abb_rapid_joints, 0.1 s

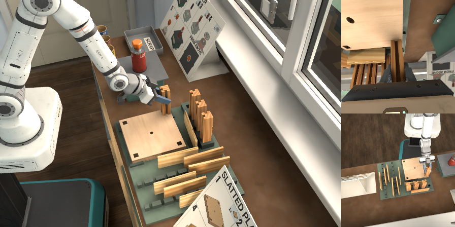R joints -8 25 135 -11 -29 5, 581 93 117, 72 19 -66, -26 97 0, 32. Torso joints 465. Camera 553 -933 1138, 3 68 -73, 100 -6 -2
MoveAbsJ [-7.8,25.1,135.4,-11.0,-29.2,5.0], vmax, fine, tool0;
g_MoveTo 31.5;
Set_torso [465.0];

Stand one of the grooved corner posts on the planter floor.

MoveAbsJ [-7.8,25.7,135.2,-11.1,-29.3,5.2], vmax, fine, tool0;
g_MoveTo 20.2;
